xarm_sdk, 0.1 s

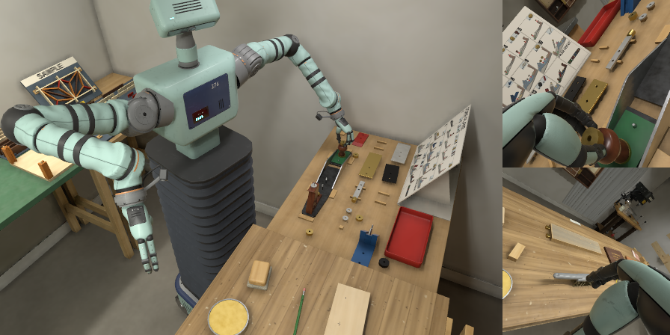R 397 -465 420, 0 0 -100, 87 -50 0, 81, tips 13 -10 103, 18 89 104, 3 90 105. L 263 565 85, 0 0 -100, -100 0 0, 18, tips 14 -23 104, 20 -53 105, 5 -55 105. Base. Camera 946 -677 1081, -55 54 -63, 72 69 -5
right.set_servo_cartesian([396.8, -465.1, 420.4, 179.9, -0.3, 60.2])
right.set_gripper_position(850)
right.move_thumb(12.6, -10.3, 103.3)
right.move_index(17.8, 89.0, 104.3)
right.move_middle(3.4, 89.6, 105.3)
left.set_servo_cartesian([263.3, 565.0, 84.7, 180.0, 0.1, -90.2])
left.set_gripper_position(190)
left.move_thumb(14.4, -23.4, 104.3)
left.move_index(19.9, -53.3, 105.3)
left.move_middle(4.8, -54.7, 104.8)
base.move(0.0, 0.0, 0.0)

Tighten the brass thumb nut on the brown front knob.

right.set_servo_cartesian([396.9, -465.9, 419.9, 180.0, -0.3, 60.2])
left.set_servo_cartesian([264.1, 565.6, 86.2, 179.8, -0.2, -101.5])
left.set_gripper_position(28)
left.move_thumb(13.5, -40.6, 99.3)
left.move_index(18.8, -44.8, 102.3)
left.move_middle(4.7, -47.9, 101.9)
base.move(0.0, 0.1, 0.0)
